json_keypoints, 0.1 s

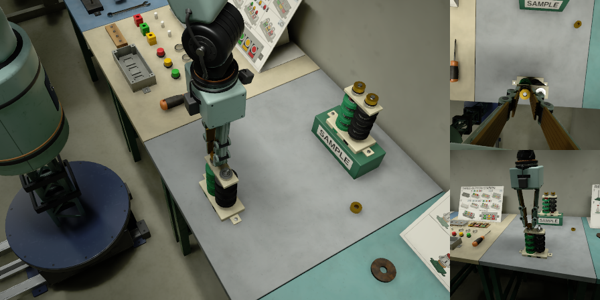R 426 -502 182, 0 0 -100, -8 -100 0, 29. Camera 159 -1014 970, 29 52 -81, 87 -49 0
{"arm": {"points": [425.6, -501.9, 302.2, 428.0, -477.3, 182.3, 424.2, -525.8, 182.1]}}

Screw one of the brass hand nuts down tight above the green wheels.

{"arm": {"points": [425.3, -502.3, 302.3, 434.4, -484.4, 182.4, 417.0, -520.0, 182.3]}}
